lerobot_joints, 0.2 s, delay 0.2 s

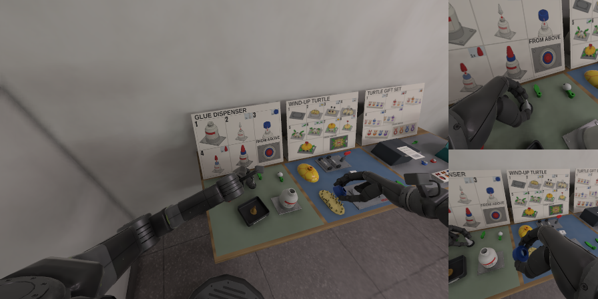R joints 116 86 -123 122 -104 31 -120, 440 -284 157, 7 56 -83, 99 -12 0, 30, tips 15 25 124, 24 70 125, 6 70 125, -10 43 56, -22 42 51. L joints 35 17 -52 106 3 -74 94, 510 -8 33, 23 -52 -82, -91 -41 0, 20, tips 15 -30 124, 23 -66 125, 6 -64 125, -10 -40 65, -21 -39 59. Torso joints 264. Base. Camera 107 16 580, 72 17 -67, 22 -98 -2
{"right_j1.pos": 115.7, "right_j2.pos": 86.2, "right_j3.pos": -123.4, "right_j4.pos": 122.0, "right_j5.pos": -103.6, "right_j6.pos": 31.3, "right_j7.pos": -120.2, "right_grip.pos": 31, "right_thumb_x.pos": 15.0, "right_thumb_y.pos": 25.4, "right_thumb_z.pos": 124.0, "right_index_x.pos": 23.8, "right_index_y.pos": 70.0, "right_index_z.pos": 125.2, "right_middle_x.pos": 6.3, "right_middle_y.pos": 69.9, "right_middle_z.pos": 124.9, "right_ring_x.pos": -9.9, "right_ring_y.pos": 43.3, "right_ring_z.pos": 55.9, "right_little_x.pos": -22.1, "right_little_y.pos": 42.1, "right_little_z.pos": 50.6, "left_j1.pos": 35.0, "left_j2.pos": 17.2, "left_j3.pos": -51.8, "left_j4.pos": 105.9, "left_j5.pos": 3.0, "left_j6.pos": -74.2, "left_j7.pos": 93.6, "left_grip.pos": 21, "left_thumb_x.pos": 15.0, "left_thumb_y.pos": -29.7, "left_thumb_z.pos": 123.6, "left_index_x.pos": 23.5, "left_index_y.pos": -66.2, "left_index_z.pos": 124.5, "left_middle_x.pos": 6.1, "left_middle_y.pos": -64.3, "left_middle_z.pos": 124.6, "left_ring_x.pos": -9.8, "left_ring_y.pos": -40.2, "left_ring_z.pos": 64.7, "left_little_x.pos": -21.5, "left_little_y.pos": -39.2, "left_little_z.pos": 58.8, "t1.pos": 264.4, "forward.pos": 0.0, "left.pos": 0.0, "turn_left.pos": 0.0}

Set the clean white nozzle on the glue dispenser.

{"right_j1.pos": 115.8, "right_j2.pos": 86.2, "right_j3.pos": -123.4, "right_j4.pos": 122.1, "right_j5.pos": -103.6, "right_j6.pos": 31.3, "right_j7.pos": -120.1, "right_grip.pos": 16, "right_thumb_x.pos": 18.3, "right_thumb_y.pos": 54.9, "right_thumb_z.pos": 113.5, "right_index_x.pos": 21.6, "right_index_y.pos": 54.3, "right_index_z.pos": 120.8, "right_middle_x.pos": 6.1, "right_middle_y.pos": 56.6, "right_middle_z.pos": 120.4, "right_ring_x.pos": -10.1, "right_ring_y.pos": 43.1, "right_ring_z.pos": 55.8, "right_little_x.pos": -21.7, "right_little_y.pos": 42.1, "right_little_z.pos": 50.5, "left_j1.pos": 34.9, "left_j2.pos": 16.9, "left_j3.pos": -52.0, "left_j4.pos": 105.2, "left_j5.pos": 2.5, "left_j6.pos": -73.7, "left_j7.pos": 93.7, "left_grip.pos": 17, "left_thumb_x.pos": 15.2, "left_thumb_y.pos": -30.6, "left_thumb_z.pos": 124.6, "left_index_x.pos": 23.7, "left_index_y.pos": -64.0, "left_index_z.pos": 125.8, "left_middle_x.pos": 6.1, "left_middle_y.pos": -62.5, "left_middle_z.pos": 125.7, "left_ring_x.pos": -9.8, "left_ring_y.pos": -40.4, "left_ring_z.pos": 66.1, "left_little_x.pos": -20.9, "left_little_y.pos": -39.3, "left_little_z.pos": 59.4, "t1.pos": 264.4, "forward.pos": 0.0, "left.pos": 0.1, "turn_left.pos": 0.0}
